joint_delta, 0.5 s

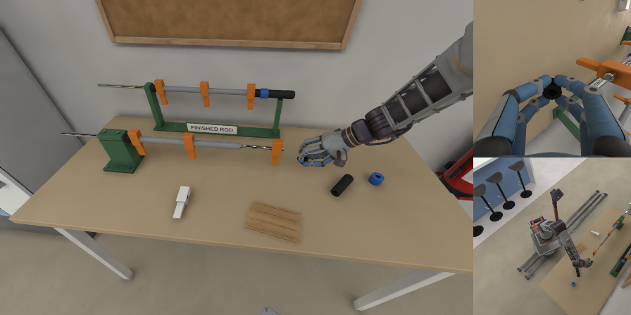R joints -11 41 102 57 48 -142, 835 266 89, -4 63 -77, -30 73 61, 3, tips 19 -8 145, 18 11 146, -18 12 145, -18 -12 146. Torso joints 386. Base. Head 30 44. Camera 292 230 561, 63 36 -69, 49 -87 0

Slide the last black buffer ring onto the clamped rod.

R546565465611707445497t499508497i500485493m500485494r500517493 B500500500
